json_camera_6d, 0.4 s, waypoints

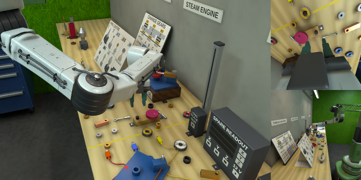R 11 56 984, 0 84 54, -99 9 -14, 43. Base. Camera 683, 0 -84 -54
{"arm": {"position": [0.011, 0.056, 0.984], "rotation": [0.169, 0.532, -0.830, -0.986, 0.092, -0.142], "gripper": 0.043}, "base": [0.000, 0.000, 0.000]}

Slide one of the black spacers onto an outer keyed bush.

{"arm": {"position": [0.102, 0.123, 0.886], "rotation": [-0.090, 0.534, -0.841, -0.996, -0.044, 0.079], "gripper": 0.043}, "base": [0.000, 0.000, 0.000]}
